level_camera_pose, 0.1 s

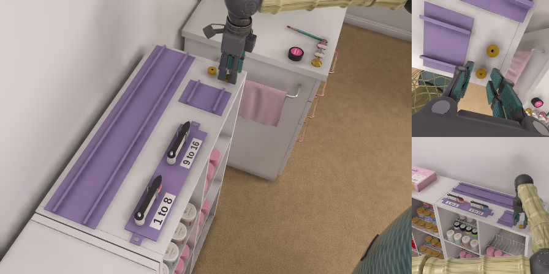R 140 824 860, 0 100 -1, 35 0 94, 38. Camera 862, 7 79 60, 100 -9 0
R535706465500600499535500594038

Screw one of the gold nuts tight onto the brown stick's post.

R535707465
